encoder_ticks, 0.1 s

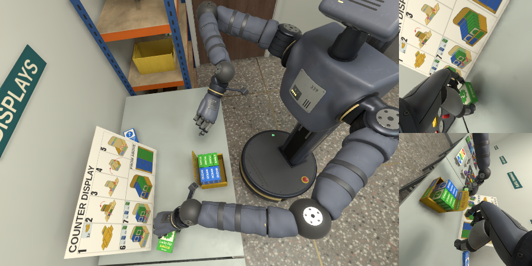R joints 107 47 -102 130 54 -56 28, 497 -86 181, 46 -17 -87, 48 87 9, 44, tips 15 7 124, 15 87 125, 6 44 74, -10 40 66, -21 39 59. L joints 84 25 -94 55 67 -44 3, 767 199 45, 19 29 -94, -85 53 0, 34, tips 15 -13 124, 15 -80 125, 6 -44 68, -10 -40 60, -21 -40 55. Torso joints 615. Base. Camera 595 310 829, -10 -49 -87, -92 37 -11
3270,2581,886,3523,2666,1415,2369,44,15,7,124,15,87,125,6,44,74,-10,40,66,-21,39,59,3001,2334,975,2677,2813,1549,2078,34,15,-13,124,15,-80,125,6,-44,68,-10,-40,60,-21,-40,55,615,0,0,2048

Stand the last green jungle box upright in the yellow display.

3270,2581,886,3523,2666,1414,2369,43,15,7,124,15,86,125,6,44,73,-10,41,66,-21,39,59,2995,2393,996,2756,2876,1567,1945,19,15,-22,124,16,-71,125,6,-44,66,-10,-40,58,-21,-40,53,615,0,0,2048
